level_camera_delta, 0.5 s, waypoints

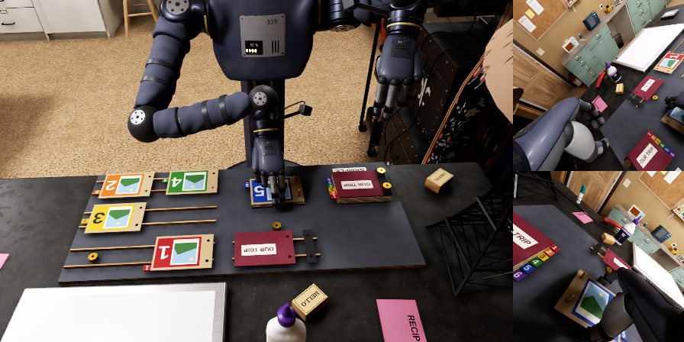R 26 705 701, 3 100 -6, 7 -6 -100, 86, tips 15 -3 124, 23 99 126, 6 97 126, -10 43 56, -22 42 51. L 231 443 657, 0 100 0, 23 0 97, 26, tips 15 -26 124, 24 -67 125, 7 -67 125, -10 -41 66, -21 -39 60. Base. Camera 1491, -2 68 74, 100 4 0

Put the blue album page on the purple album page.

R500503500499500501504t500497500i500502500m500503500r500499500l500500500 L500500499500500500501t500500500i500500500m500500500r500500500l500500500 B500500500
